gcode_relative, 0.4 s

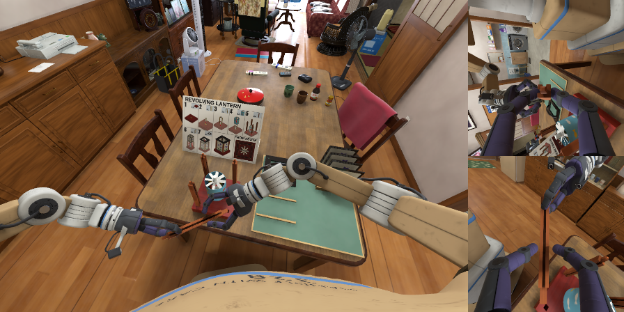R 300 34 965, -10 84 -53, 92 28 26, 23, tips 0 -21 145, 0 19 146. L 266 129 975, -23 -87 -44, 8 43 -90, 11, tips 0 13 145, 0 -14 146. Base. Head -9 51. Camera 91 -10 1506, 62 -10 -78, -16 -99 0

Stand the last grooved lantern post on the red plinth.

T1 G91 G1 X44.1 Y-69.1 Z17.0 A8.7 B4.0 C-1.7 S31.7
T1 M100 (thumb) 0.0 1.9 0.9
T2 G91 G1 X6.4 Y-25.8 Z8.4 A1.8 B7.7 C13.9 S0.4
